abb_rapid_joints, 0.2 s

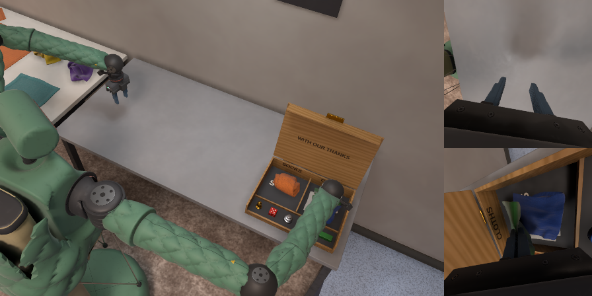R joints 91 97 -100 86 -85 52 -99, 629 -919 896, 48 -2 -88, -88 5 -48, 3. L joints 113 43 -118 116 -80 72 -33, 690 155 962, 0 0 -100, 98 -18 0, 50. Torso joints 623. Base. Camera -353 -814 2258, 58 23 -78, 42 -91 4
T_ROB_R: MoveAbsJ [90.7,96.7,-99.9,86.2,-84.9,52.0,-99.4], vmax, fine, tool0;
T_ROB_R: g_MoveTo 2.7;
T_ROB_L: MoveAbsJ [112.9,42.7,-118.0,115.6,-79.6,72.0,-33.1], vmax, fine, tool0;
T_ROB_L: g_MoveTo 49.9;
Set_torso [622.7];
Set_base [0.0,0.0,0.0];

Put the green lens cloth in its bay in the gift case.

T_ROB_R: MoveAbsJ [90.6,98.5,-101.3,87.8,-84.2,48.4,-100.1], vmax, fine, tool0;
T_ROB_R: g_MoveTo 0.9;
T_ROB_L: MoveAbsJ [113.0,42.7,-118.0,115.5,-79.6,72.1,-33.1], vmax, fine, tool0;
Set_torso [621.7];
